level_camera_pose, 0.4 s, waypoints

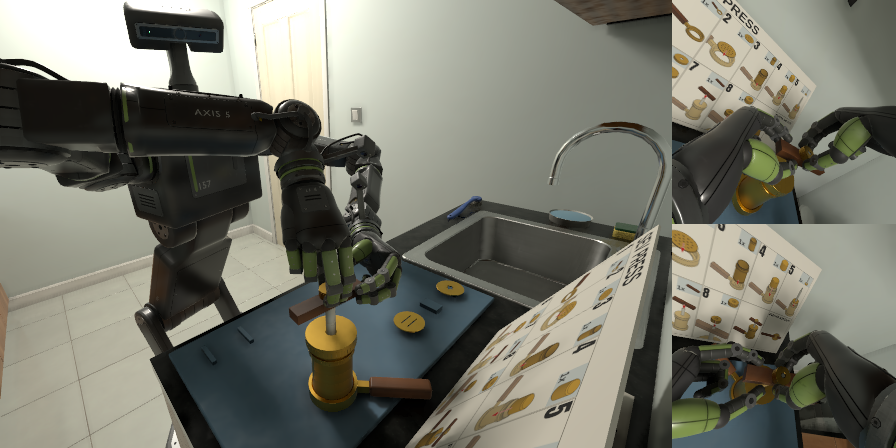R -13 229 345, 1 100 -3, 31 -4 -95, 23, tips 12 27 124, 24 63 125, 6 66 125, -10 43 56, -22 42 51. L 16 246 372, -58 14 -80, -81 0 59, 25, tips 15 -26 125, 24 -66 125, 6 -66 125, -10 -40 66, -21 -39 59. Base. Camera 420, -1 37 93, 100 3 0
R497557336501600497531496405023t500500500i500500500m500500500r500500500l500500500 L504561343442514420419500559025t500500500i500500500m500500500r500500500l500500500 B500500500

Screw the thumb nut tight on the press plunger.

R497557336501600499560499420039t503493500i500509500m500507501r500498507l501498507 L504561343442514420419501559024t501499500i500499500m500502500r500499499 B500499500
